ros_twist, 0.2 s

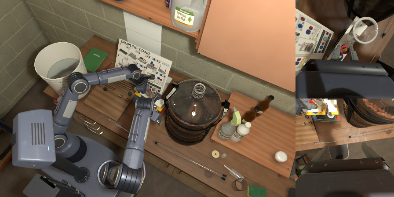R 393 -216 362, 17 -1 -98, -6 -100 0, 109. L 598 -72 207, 12 -31 -94, -92 -38 1, 28. Base. Camera 8 -456 1448, 39 25 -89, 51 -86 -2

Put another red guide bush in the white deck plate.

right_twist: {linear: {x: -0.002, y: 0.001, z: 0.001}, angular: {x: 0.00, y: 0.00, z: 0.00}}
right_gripper: {position: 0.109}
left_twist: {linear: {x: 0.002, y: -0.009, z: -0.045}, angular: {x: 0.00, y: 0.00, z: 0.00}}
left_gripper: {position: 0.000}
cmd_vel: {linear: {x: 0.000, y: 0.000}, angular: {z: 0.00}}
